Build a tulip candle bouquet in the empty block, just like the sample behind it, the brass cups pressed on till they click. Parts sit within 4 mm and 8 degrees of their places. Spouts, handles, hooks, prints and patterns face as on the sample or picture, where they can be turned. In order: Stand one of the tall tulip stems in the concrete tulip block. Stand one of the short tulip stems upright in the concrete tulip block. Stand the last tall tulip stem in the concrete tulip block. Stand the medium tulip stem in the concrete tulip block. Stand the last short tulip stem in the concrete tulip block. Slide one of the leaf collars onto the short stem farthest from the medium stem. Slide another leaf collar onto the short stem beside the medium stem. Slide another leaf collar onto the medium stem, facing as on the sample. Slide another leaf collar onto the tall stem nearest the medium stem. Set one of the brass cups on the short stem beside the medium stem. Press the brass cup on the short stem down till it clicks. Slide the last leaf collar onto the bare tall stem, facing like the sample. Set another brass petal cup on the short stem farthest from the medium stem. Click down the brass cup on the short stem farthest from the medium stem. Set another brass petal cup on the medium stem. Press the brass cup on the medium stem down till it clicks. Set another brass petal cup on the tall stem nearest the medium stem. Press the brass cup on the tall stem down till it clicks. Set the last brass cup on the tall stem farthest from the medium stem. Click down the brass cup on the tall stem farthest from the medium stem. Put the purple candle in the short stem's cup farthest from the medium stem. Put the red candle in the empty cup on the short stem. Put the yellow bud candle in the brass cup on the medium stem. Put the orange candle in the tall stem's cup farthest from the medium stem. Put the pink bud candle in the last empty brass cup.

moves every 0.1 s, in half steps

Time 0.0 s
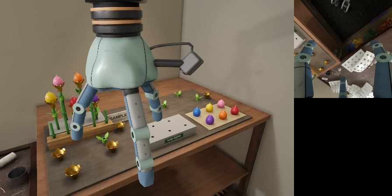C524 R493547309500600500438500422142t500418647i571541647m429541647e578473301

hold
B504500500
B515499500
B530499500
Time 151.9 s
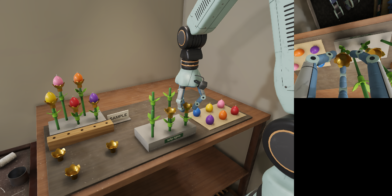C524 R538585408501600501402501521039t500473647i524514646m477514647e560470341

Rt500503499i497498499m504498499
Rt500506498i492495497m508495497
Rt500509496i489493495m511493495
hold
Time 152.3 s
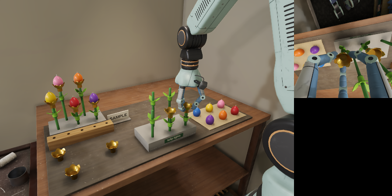C524 R538585408501600501402501521031t500477646i521512646m480512646e560470341

Rt500508497i491495496
R500500500500498500500
R500500500500490500500
R500500500500482500500
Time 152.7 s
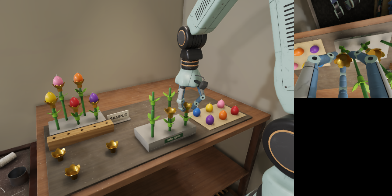C524 R538585408501600501402501518031t500477646i520512645m480512646e560470341

hold
R500500500500496500500
hold
Rt500506498i493496498m507496497
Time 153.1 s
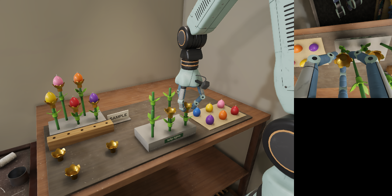C524 R538585408501600501401501512031t500477646i520512645m480512646e560470341

Rt500502499i498499499m502498499
Rt500499500i501501500m499501500
Rt500497500i503501500m497502500
Rt500495500i504502500m496502500
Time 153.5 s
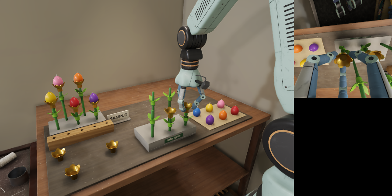C524 R538585408501600501401501512034t500476646i522513646m479513646e560470341

Rt500492500i507504500m493504500
Ri505503500
Ri503502501
hold
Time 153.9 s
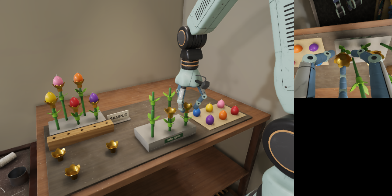C524 R538585408501600501401501512049t500468646i528516646m472517646e560470341

Rt500500501
hold
R500498500
R500496500
R500490500
R500482500
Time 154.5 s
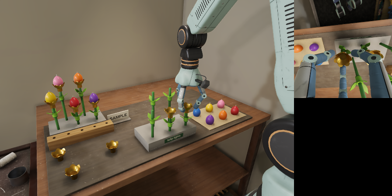C524 R538584408501600501401501512049t500468647i528516647m471517646e560470341

R500478500
R500476500
hold
R500496500
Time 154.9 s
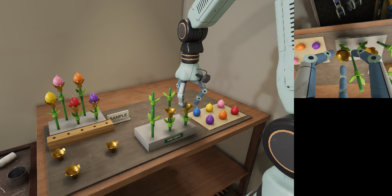C524 R538579408501600501401501512049t500468647i528516647m471517646e561469338

hold
hold
R497478499
R494456497
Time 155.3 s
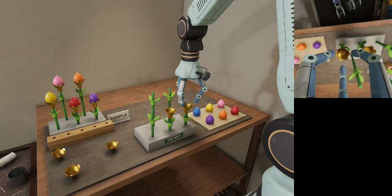C524 R538576408501600501401501512049t500468647i528516647m471517646e562469337

R480444483500504500500
R461440469498510501500
R441454456498516501500
R427472451500520500500
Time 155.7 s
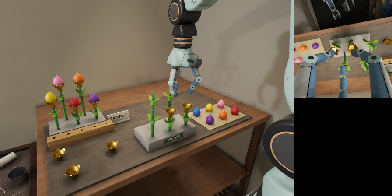C524 R528565400501600501402500521049t500468647i528516647m471517646e564467330

R418490448500524500500
R415504450499528503500
R410514454499530503500
R407518461499532503500
